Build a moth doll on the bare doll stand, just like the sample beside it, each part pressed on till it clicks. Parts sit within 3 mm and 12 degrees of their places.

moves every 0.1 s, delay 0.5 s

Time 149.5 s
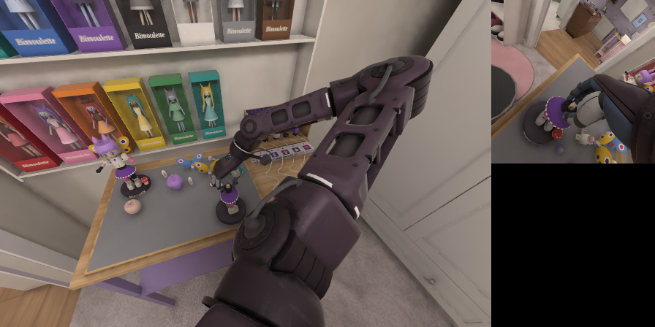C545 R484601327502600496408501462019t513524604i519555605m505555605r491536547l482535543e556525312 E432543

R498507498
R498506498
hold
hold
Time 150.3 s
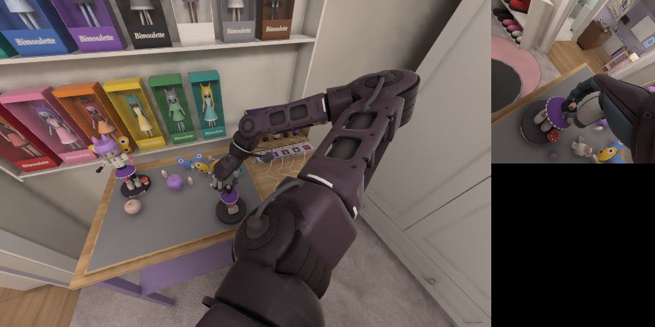C545 R485602327499600499416498445019t513524604i519555605m505555605r491536547l482535543e556530314 E432543

R497508498
hold
hold
hold
R498502499
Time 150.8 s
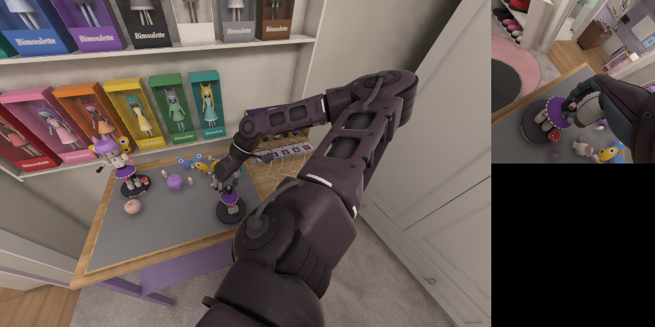C545 R485603327499600499416498445018t513524604i520555605m505555605r491536547l482535543e556530315 E432543

R498501498t502513496i499493498m500494498
R498500498t500504499i500497499m500498499
Rt500499500i500501500m500501500
Rt500497500i500503500m500503500
Rt500496500i500504500m500504500
hold
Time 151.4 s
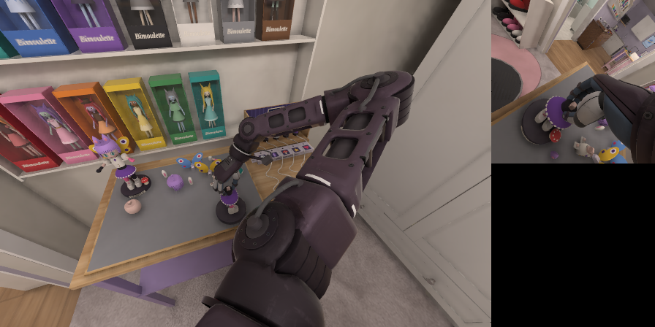C545 R484604327499600499416499445018t513524604i520556605m505555605r491536547l482535543e556530315 E432543

Rt500497500i500501500r500500501l500500501
Rm500501500r500499503l500498502
R497494499t500492500i500506500m500507500l501498505e499503502
R497482500r500498505l500499503
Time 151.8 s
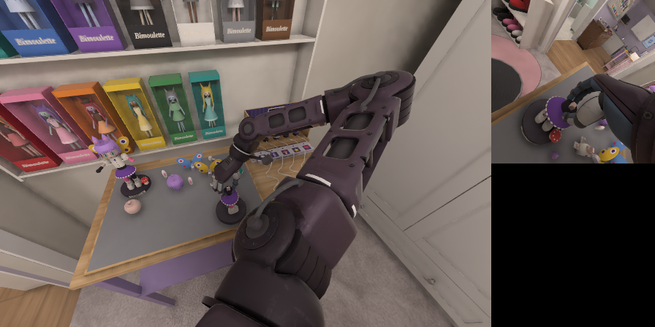C545 R484604327499600499416499445025t512521604i520559605m505558605r491536547l482535543e556530315 E432543

R492478509i500505500r500500503l500500502
R484486524501499500500r500500503l500500501
R477500536r500500502l501500501
R473511542500499499500l501500501
R473517542500499499500i500501500r500500502l500500501
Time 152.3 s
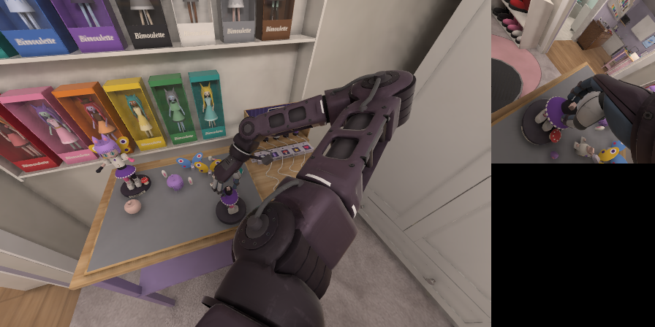C545 R484602327499600499416499445035t512515604i520563605m505563605r491535550l482533546e556528314 E432543

R474520540501499499500l500500501
R477524537502499499500r500500501l500500501
R478528535502499499500
R482530528
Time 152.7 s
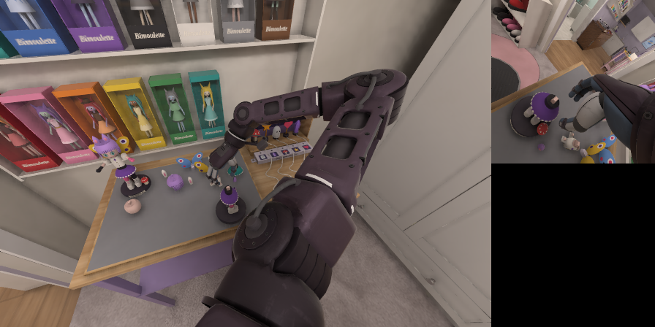C545 R479598338499600499417499444042t512512604i520566605m505567605r491534554l482533548e550534321 E432543

R488528517501499500500l501500501
R494521507
hold
R499503498
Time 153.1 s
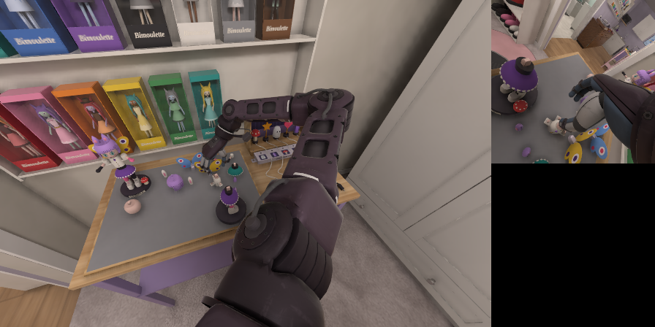C545 R470606354500600500418500443043t512512604i520567605m505567605r492534555l482533549e538547331 E432543

hold
R499501498500500499500
hold
hold
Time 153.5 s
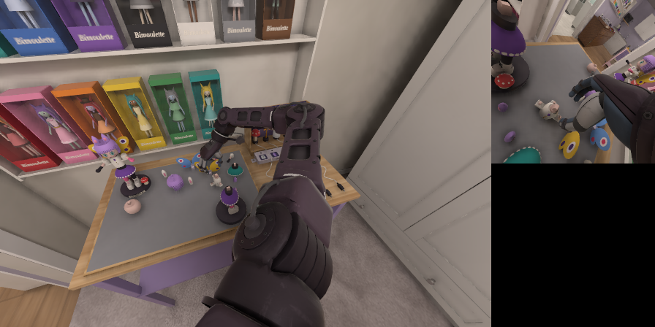C545 R466615361500600500419500442043t512512604i520567605m505567605r492534555l482533550e532552333 E432543

hold
hold
R500499497
hold
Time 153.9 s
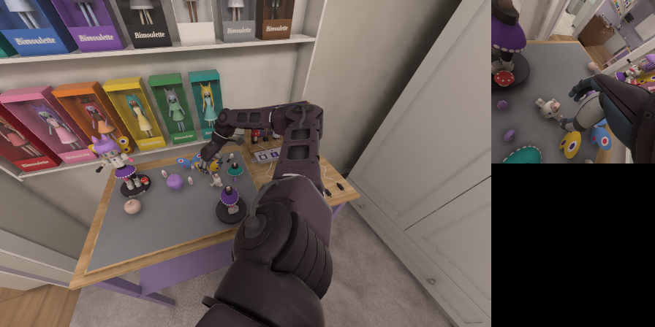C545 R466616361500600500419500442043t512512604i520567605m505567605r492534555l482533550e532553333 E432543

hold
hold
hold
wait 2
R502503494
